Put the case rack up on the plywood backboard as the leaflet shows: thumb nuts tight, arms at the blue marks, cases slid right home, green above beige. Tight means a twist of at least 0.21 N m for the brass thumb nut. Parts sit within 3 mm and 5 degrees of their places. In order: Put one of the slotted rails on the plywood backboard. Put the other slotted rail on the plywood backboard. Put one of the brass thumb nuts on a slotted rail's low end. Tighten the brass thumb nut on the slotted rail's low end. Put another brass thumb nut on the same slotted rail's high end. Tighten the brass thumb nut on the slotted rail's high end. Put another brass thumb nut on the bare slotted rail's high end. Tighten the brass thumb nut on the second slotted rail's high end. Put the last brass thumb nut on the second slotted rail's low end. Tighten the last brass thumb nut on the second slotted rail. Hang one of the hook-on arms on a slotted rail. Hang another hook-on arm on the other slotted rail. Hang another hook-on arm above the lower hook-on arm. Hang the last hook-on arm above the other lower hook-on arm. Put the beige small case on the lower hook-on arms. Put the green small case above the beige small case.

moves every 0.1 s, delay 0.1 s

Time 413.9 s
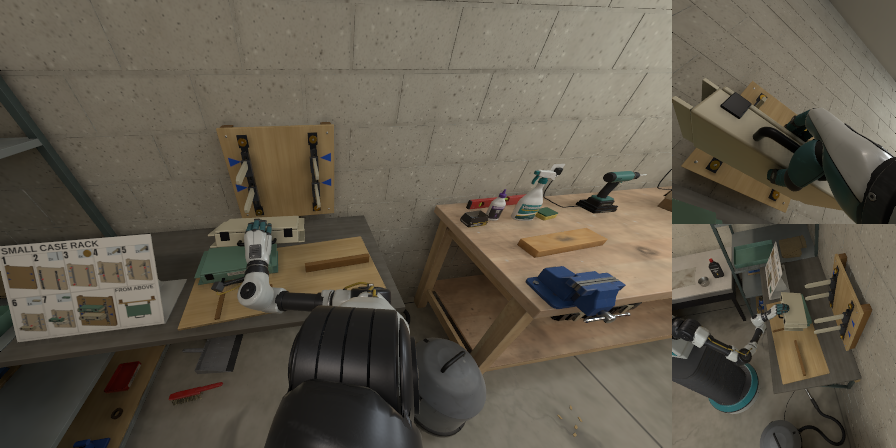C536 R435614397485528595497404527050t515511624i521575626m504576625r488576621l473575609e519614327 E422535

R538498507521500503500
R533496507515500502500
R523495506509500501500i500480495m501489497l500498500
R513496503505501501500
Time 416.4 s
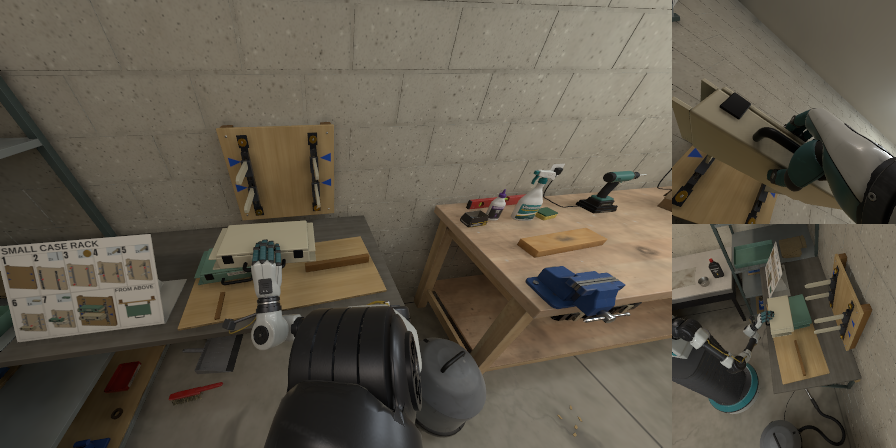C536 R445613374484500599500400501050t515511624i521575626m505576625r488576621l473575609e529619317 E422535

R498498498
R499498498
hold
hold
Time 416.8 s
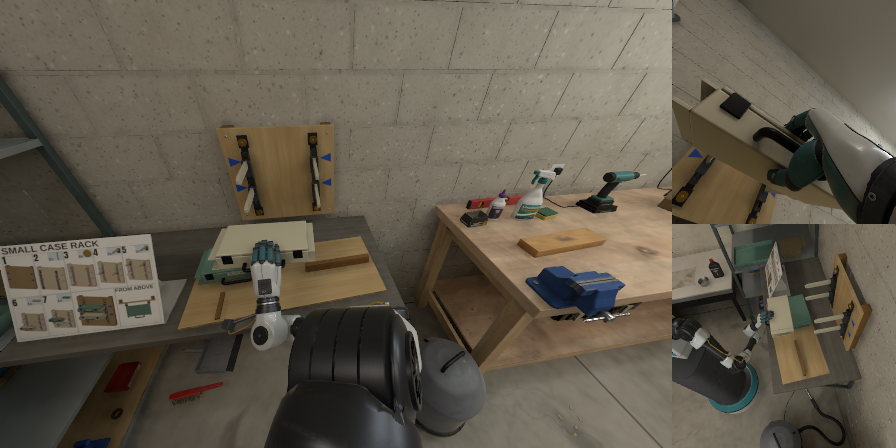C536 R444613374484500599500400501050t515511624i521575626m505576625r488576621l473575609e529619317 E422535

B500498500
Rt503544487r500496500 B499491499
B497481498
B496472497
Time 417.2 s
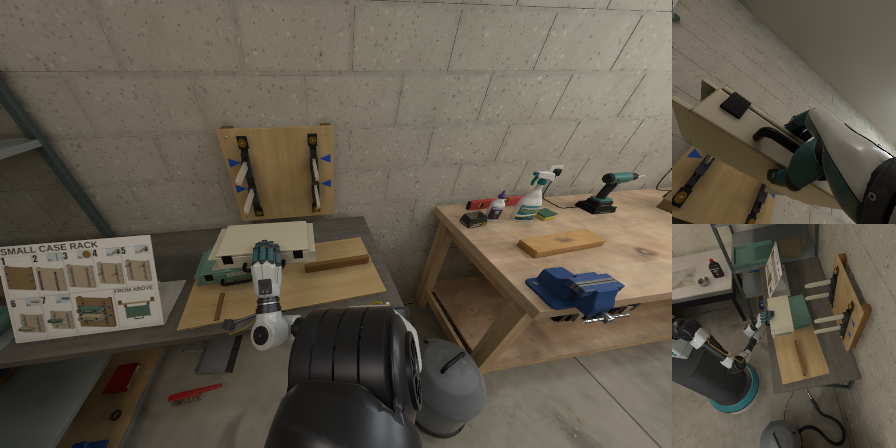C536 R445613374484500599500400500050t516511624i521575626m505576625r488576622l473575609e529619318 E422535

B495466496
B495462496
B495463496
B495467497
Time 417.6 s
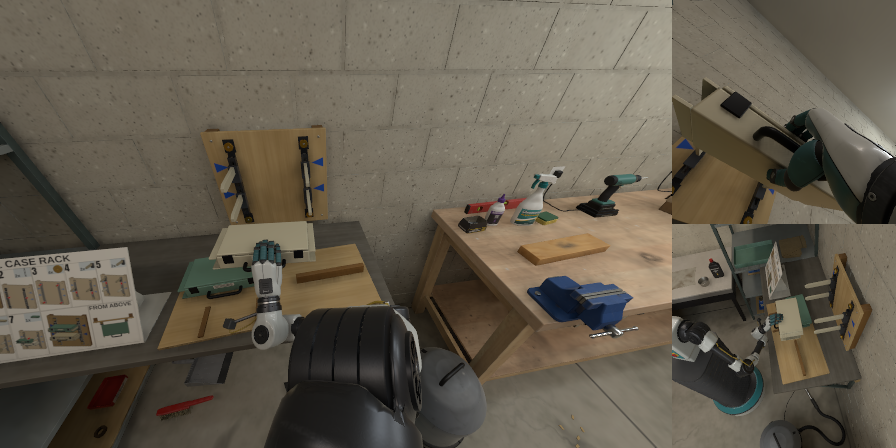C536 R445614374484501599500400501050t516511624i521575626m505576625r488576622l473575609e528619315 E422535

B496473497
R498495494 B497481498
hold
hold
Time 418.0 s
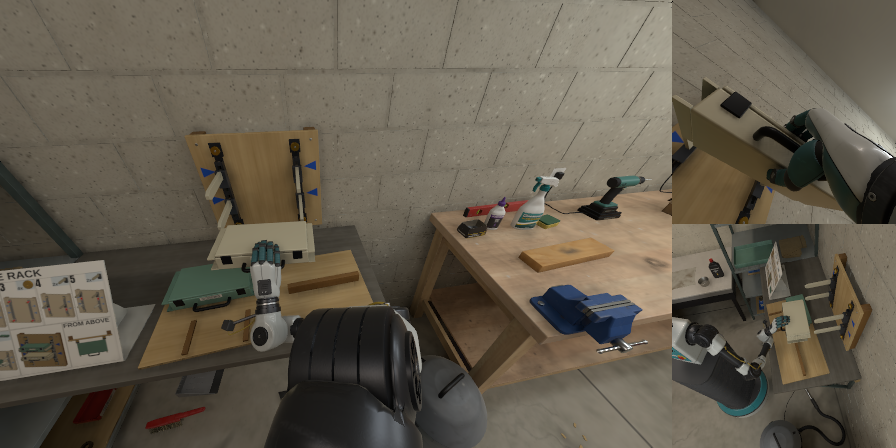C536 R444613373484501599500400501050t516511624i521575626m505576625r488576622l473575609e528619315 E422535

hold
hold
hold
hold
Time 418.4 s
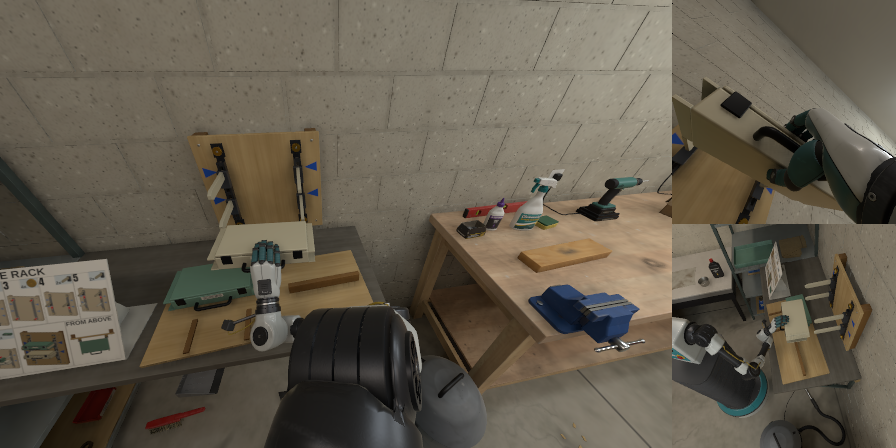C536 R444613374484500599500400500050t516511624i521575626m505576625r488576622l473575609e529619318 E422535

hold
Ri499479494r500495499
hold
hold
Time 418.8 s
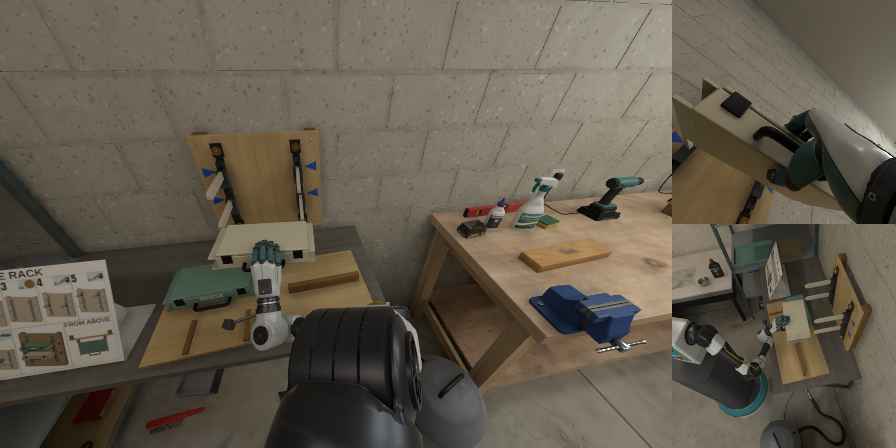C536 R444613374484501599500400501050t516511624i521575626m505576625r488575622l473575609e529619317 E422535

hold
R494496501502499499500
R489494504502499498500
R487492504502499498500
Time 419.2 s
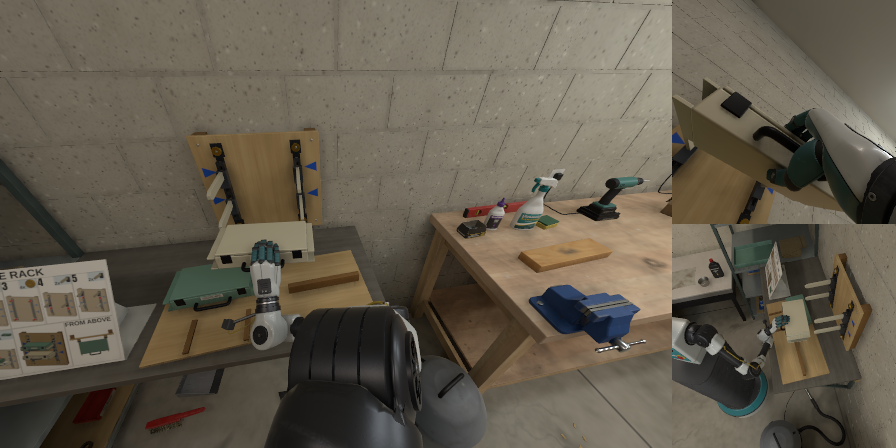C536 R443613374483500599500400500050t516511624i521575625m504575625r488575622l472575609e528619317 E422535

R489493503502499498500
R492495501
R496496500
R498497499t501544488r501495499
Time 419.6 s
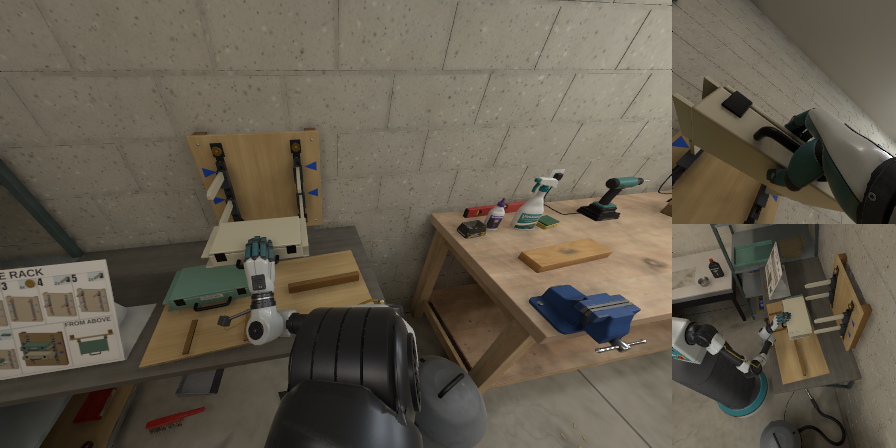C536 R439611376482499598497400499050t516511624i521575625m504575625r488575622l472575609e526619318 E422535

hold
hold
hold
R500497499
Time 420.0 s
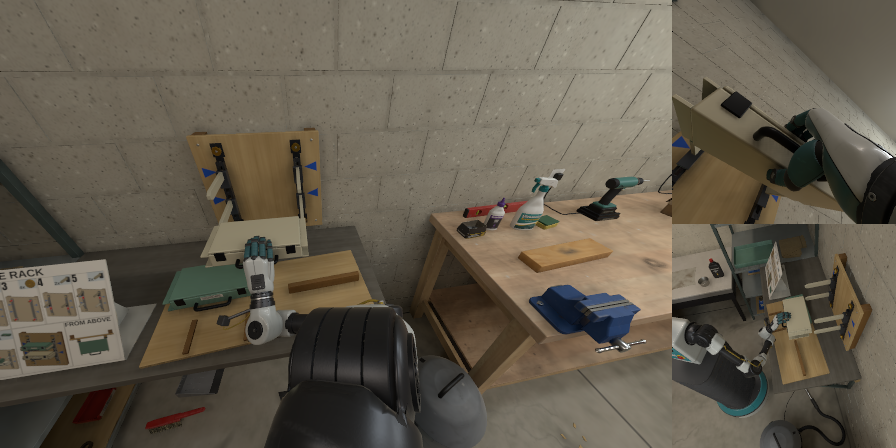C536 R439611376482499598497400499050t516511624i521575625m504575625r488575622l472575609e525619318 E422535

hold
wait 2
R499497503
R498497508
R498497510
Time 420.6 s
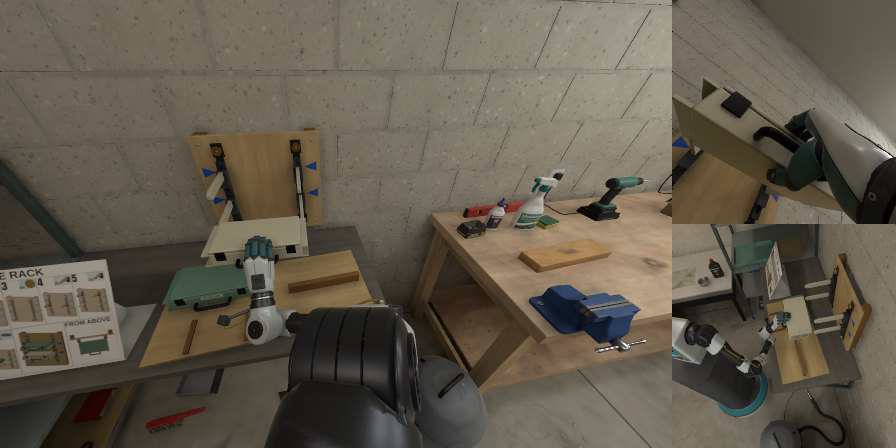C536 R439611376482499598497400499050t516511624i521575625m504575625r488575622l472575609e525619319 E422535

R498497509501500499500
R498497508
R498497507t500544488l501498500
R499498504
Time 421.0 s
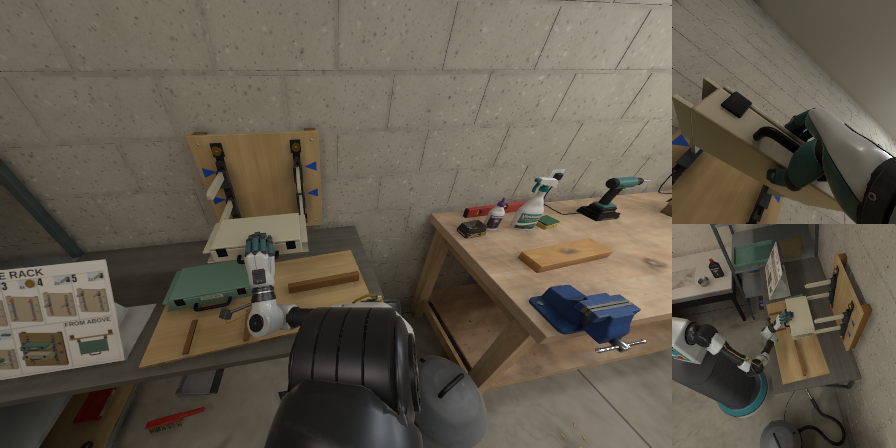C536 R438611381482499598496400499050t516511624i521575625m504575625r488575622l472575609e524617321 E422535

hold
hold
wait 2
R498497509
R495497521
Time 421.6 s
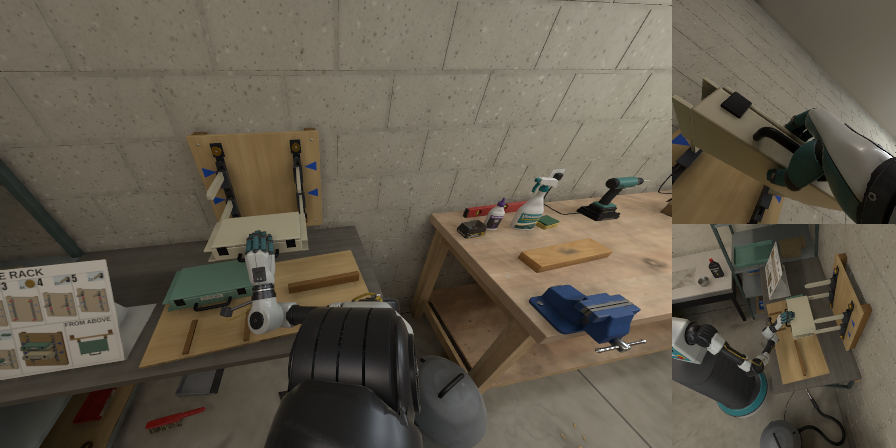C536 R438611382482500598496400499050t516511624i521575625m504575625r488575622l473575609e524617322 E422535

R493497533
R493497537
R493497540
R492497541
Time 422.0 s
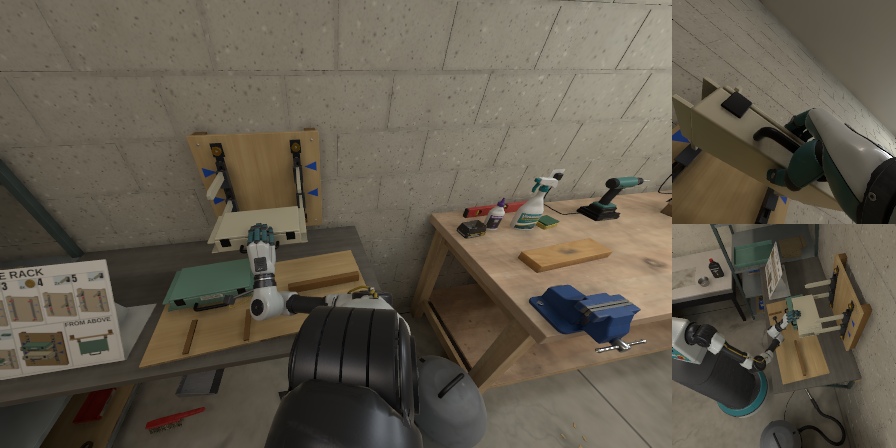C536 R436611394482499598496400499050t516511624i521575625m504575625r488575622l473575609e519615326 E422535

R493497537
R494496534501501501500
R496496525
R497497518
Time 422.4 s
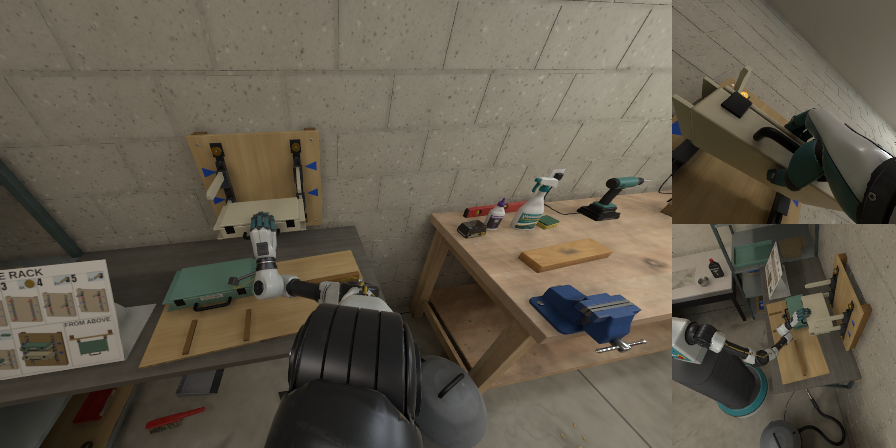C536 R433611410483499598497400498050t516511624i521575625m504575625r488575622l473575609e511613329 E422535

R498497508
hold
hold
hold
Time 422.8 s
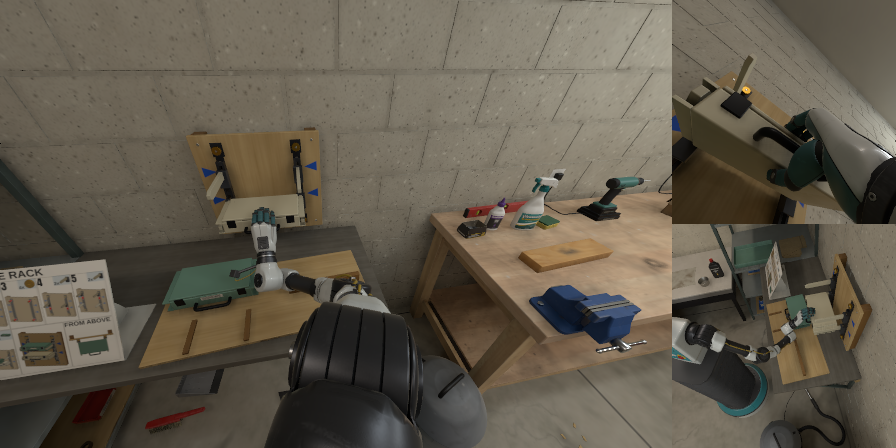C536 R432611415483499599497400499050t516511624i521575625m504575625r488575622l473575609e507612330 E422535

hold
hold
R502496498
hold
hold
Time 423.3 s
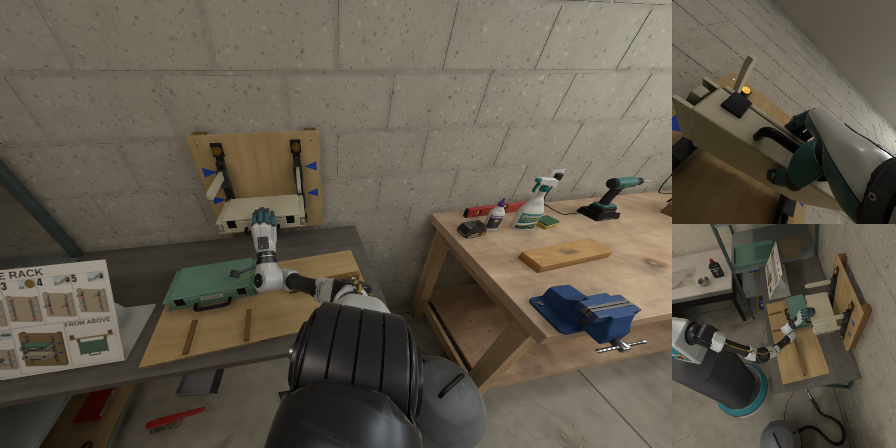C536 R432611415483499599497400499050t516511624i521575625m504575625r488575622l473575609e507612330 E422535

hold
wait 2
R500496502
R499496505
R499496507
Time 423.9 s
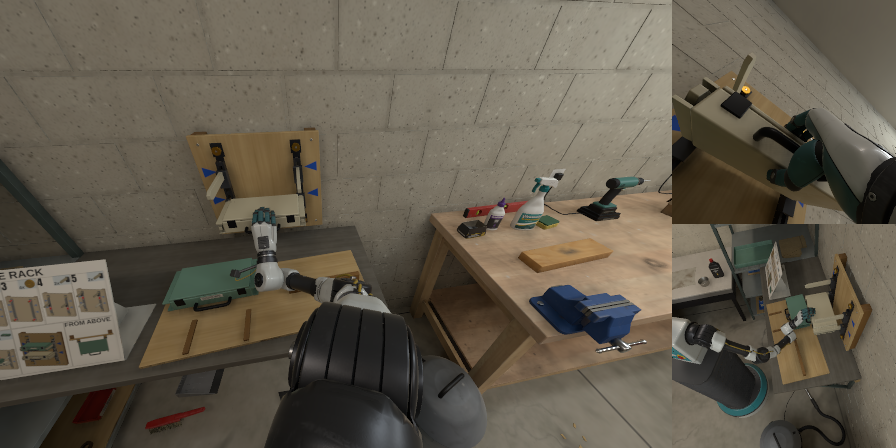C536 R432611416483499599497400499050t516511624i521575625m504575625r488575622l473575609e507612331 E422535

R499496506
R499496505
R499496504
hold
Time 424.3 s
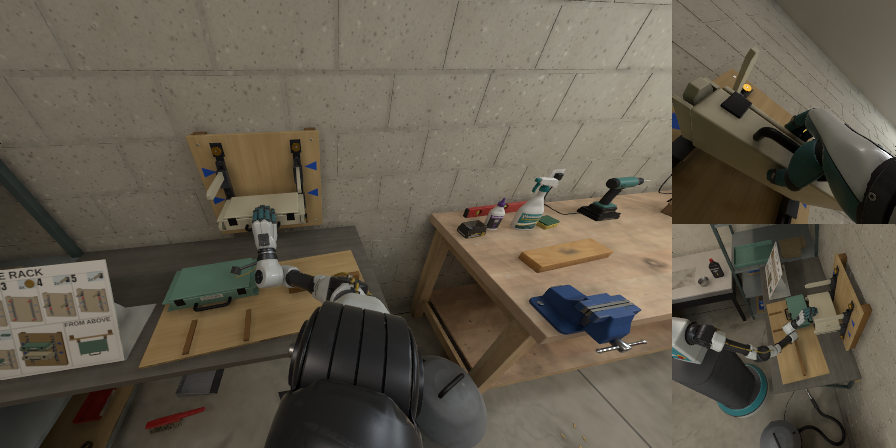C536 R432611419483499599497400499050t516510624i521575625m504575625r488575622l473575609e505612331 E422535

hold
R501497500
Ri499480495m500489496l499499500
hold
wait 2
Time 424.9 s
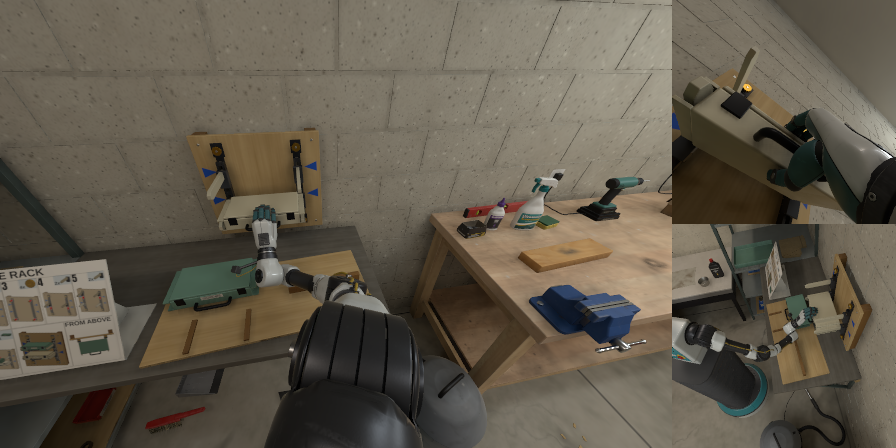C536 R432611420483499599497400499050t515510624i520575625m504575625r488575622l472575609e504611332 E422535

R501497498500500500500t500526496i500489498m500494498r500498500
R501497497t500502500i500499500m500499500r500499500l501500500
R501497498500500500500t500498500i500502500m500502500r500502500l500502500
R501497498t500497500i500504500m500504500r500505500l500505500
Rt500495499i500510500m500510500r500510500l500512500
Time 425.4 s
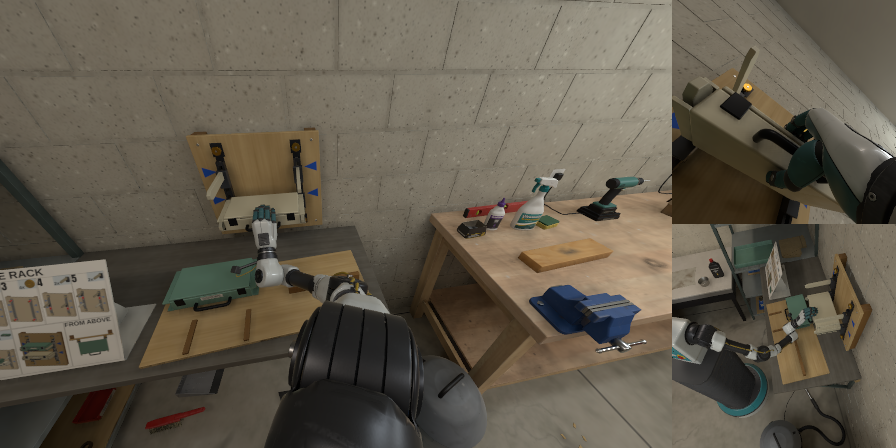C536 R432611419483500599497400499054t516507624i520575625m504575625r488575622l472575609e505611331 E422535

R501498496t499491499i500516500m500515500r500516500l500518498
R502499487
R504499474t499497500
R506500461t500502501m500503500l500501500
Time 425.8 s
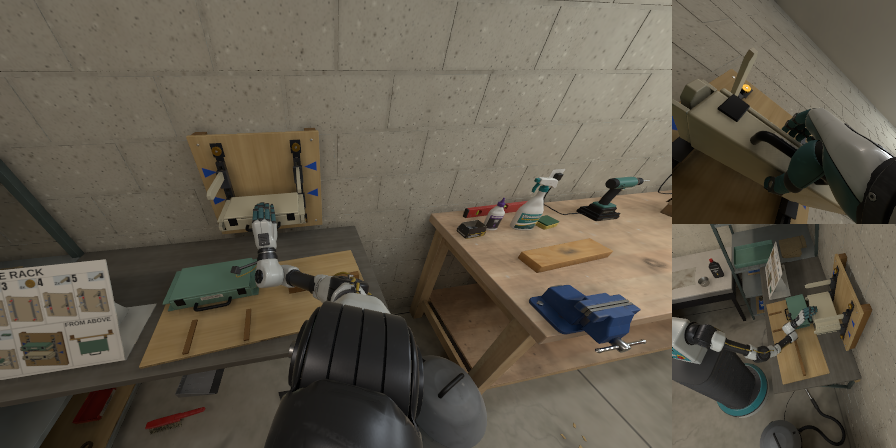C536 R432610418483499599497400499077t515498624i520591626m504590625r488591622l472593608e506612332 E422535

R506501451499500500500t500509501i501494500m500493500r499494500l500495502
R497509448493500499500t500514500i501488500m500488500r499488500l500489502
R486518449487500498500t500512500i500488500m500488500r500488500l500489501
R473526456481500497500t500511500i500488500m500488500r500488500l500488500
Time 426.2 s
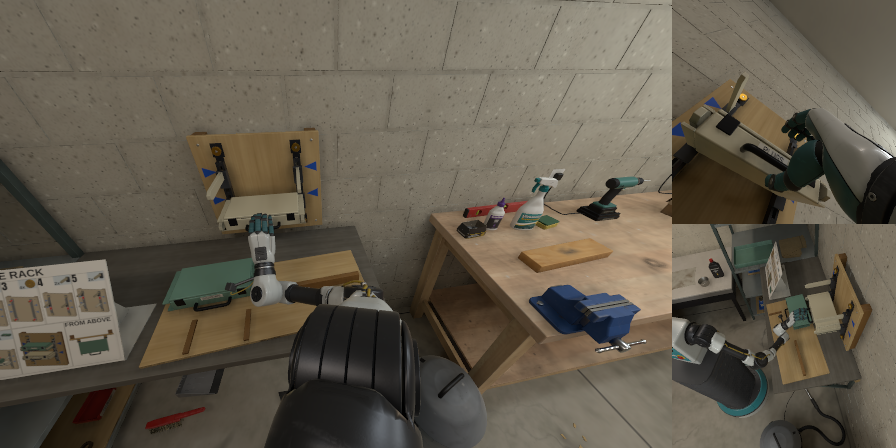C536 R433612400483503598497400503065t515505624i521586625m504585625r487587622l472589609e515615327 E422535

R466531463477500497500t500511500i500488500m500488500r500488500l500489500
R463533468476500496500t500510500i500488500m500488500r500488500l500488500
R463534468476499496500t500510500i500488500m500489500r500489500l500488500
R463534467475498496500t500510500i500495500m500495500r500495500l500495500
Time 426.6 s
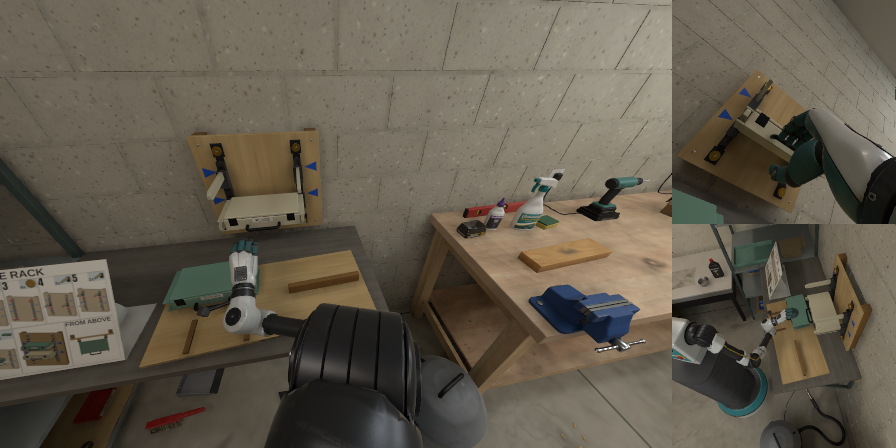C536 R422626385484533593493406532036t515519624i521571626m504570625r487571622l472574609e508627312 E422535

R464533468475498496500t500501500m500499500r500496500l500496500
R464533468475498496500t501509498i500493498m500496499
R465533469475498496500t500504500i500498500m500498500
R468530470477498496500t501510498i500495499m500498499
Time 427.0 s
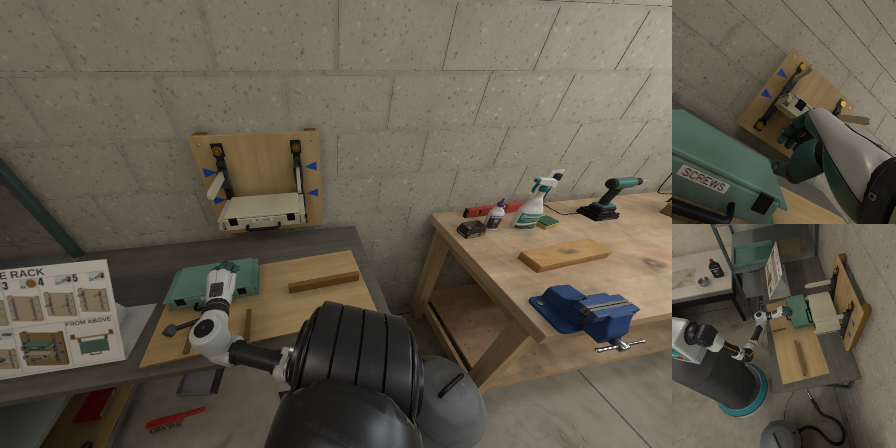C536 R407641371485563576487423562023t515526624i521564625m504565625r487565622l472566609e494633298 E422535

R472526473479498496500t500500501i500502501m500501501
R478520479484498497500t500505498i500497499m500498499
R483515485488498498500t499497501i500502501m500501501
R491507491493499499500
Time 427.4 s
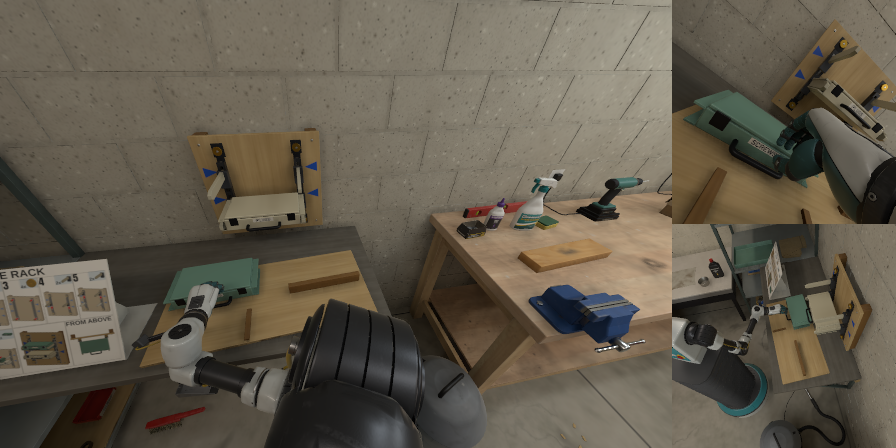C536 R395653360487583554481444581014t516533624i521562625m504563625r487564622l472566609e483633289 E422535

R497501496m500501501
Ri500501500
hold
hold
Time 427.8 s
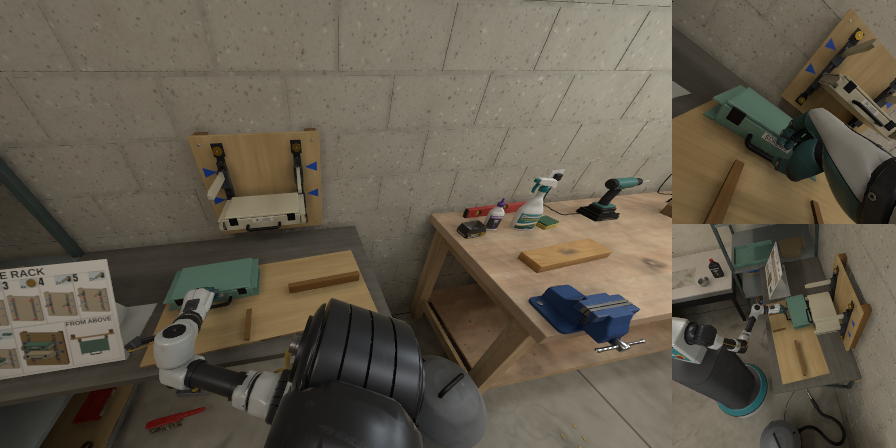C536 R393656358488586549480450584017t515531624i521563626m504563626r487564622l472566609e480632288 E422535

hold
hold
R501499500
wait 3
R500507504
R499515509
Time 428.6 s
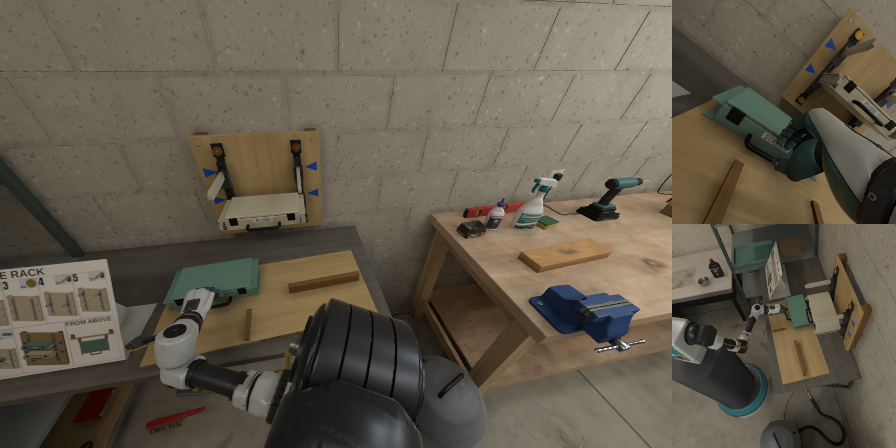C536 R393656358488586549480450584018t515531624i521563625m504563626r487564622l472566609e480632288 E422535

R499519511
R498517510500499500500
R499514507
R499511504
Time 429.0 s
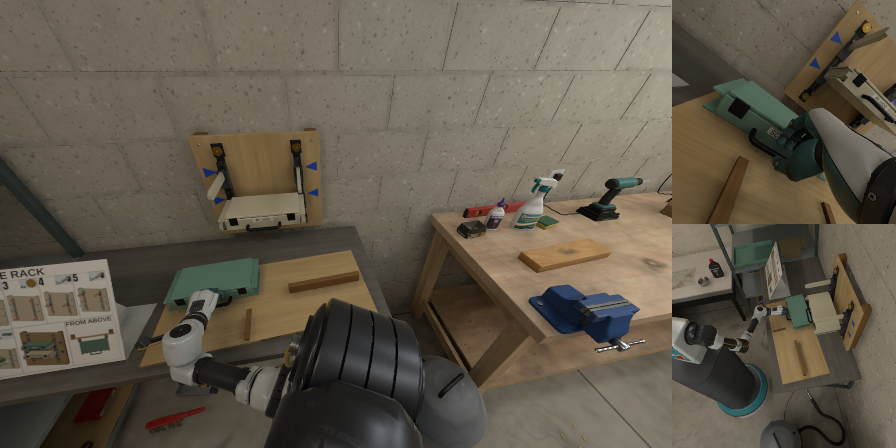C536 R392663362488586549480450584018t515531624i521563625m504563626r487564622l472566609e479632290 E422535

R500505501m500501500
hold
R501501500m500502500
Rt500497501
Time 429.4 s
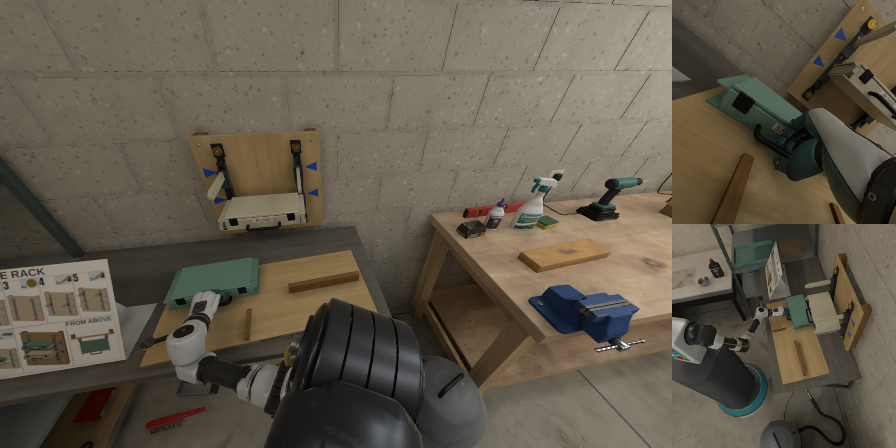C536 R392666364487586549479450584015t515533624i521563625m504562625r487564622l472566609e478631292 E422535

hold
R500501501t500502501i500495500m500496501r500495500l500495500
R500502502t500503501
R500502502t500503500i500494500m500495500r500494500l500495500
Rt500498500i500494499m500499499r500494500l500495500
Rt501513495i499492497m500496498r500497499l500494500
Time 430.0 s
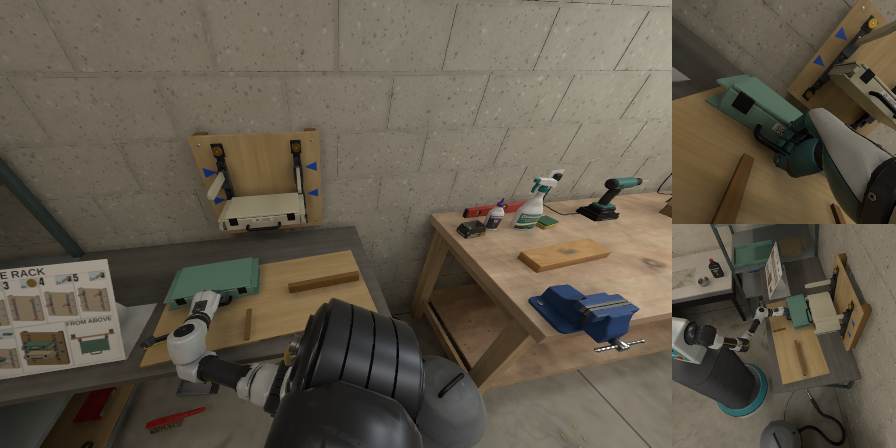C536 R392666364487586549479450584009t515535624i521559626m504559626r487559622l472561609e478631292 E422535

Rt503528488i499486494m500492496r501495498
Rt505539479i499481490m501489495r501494497
Rt505537480i499481491
R501495496497500499500
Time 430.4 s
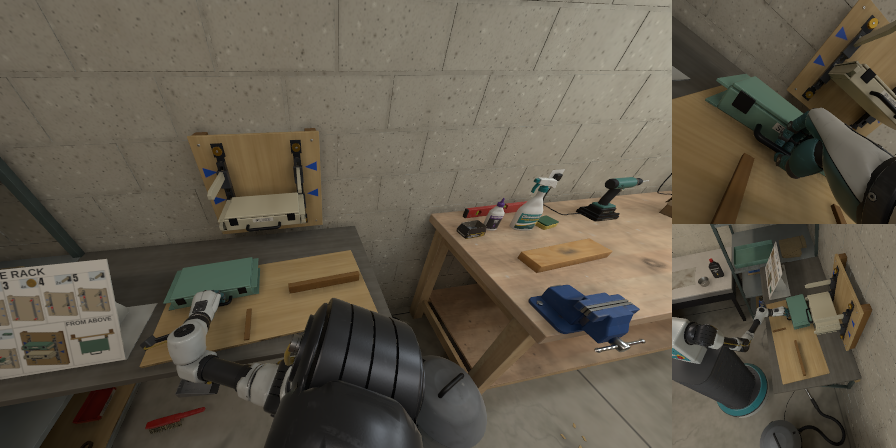C536 R392667364487586549479450584005t515537623i525557625m504558625r487558622l472555609e478631292 E422535

R502486488492500498500r501495498
R504477482488500498500
R505471477486500497500
R506470478484501496500
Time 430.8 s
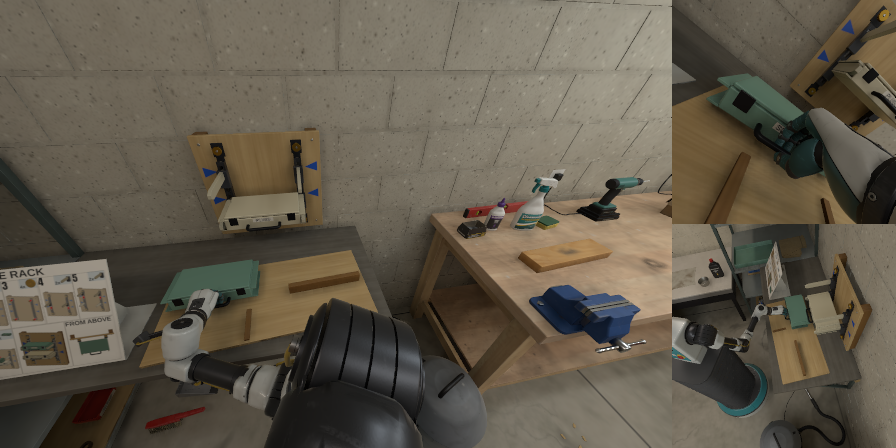C536 R393662359490592538478461589005t516537623i523557625m505558625r488558622l472555609e479631290 E422535

R504468482483501496500
R503468487482500496500
R502468492481500495500
R501468497482500495500
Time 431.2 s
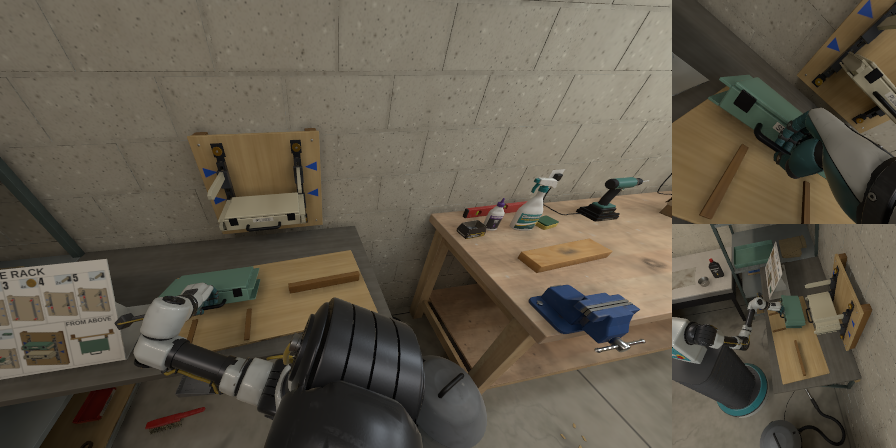C536 R395651352495599515476484596005t516537623i523558625m505558625r488558621l472555609e476630291 E422535

R498464504483500496500
R497465511486500496500t504535481i497479490
R496467518491500497500
R496472523495500498500
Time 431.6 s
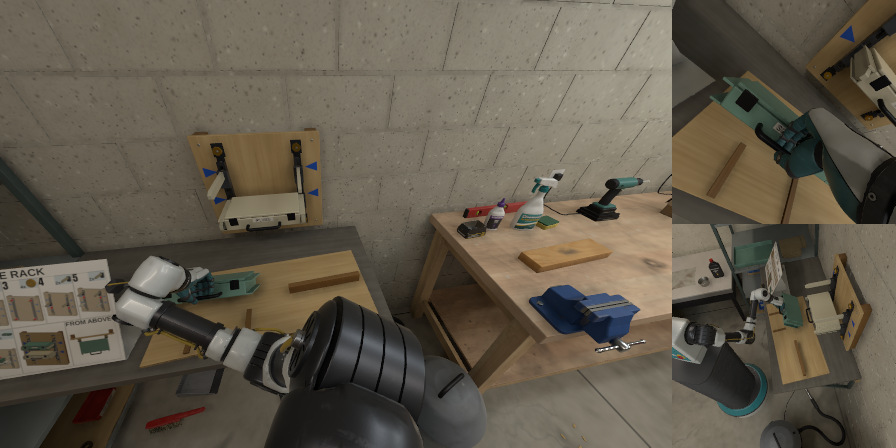C536 R394639354502600493476507597005t516538623i518559625m505558625r488558621l472555609e468623301 E422535

R495476526
R494479528
R493483529502501501500t504532483i504476490
R493485531503501501500
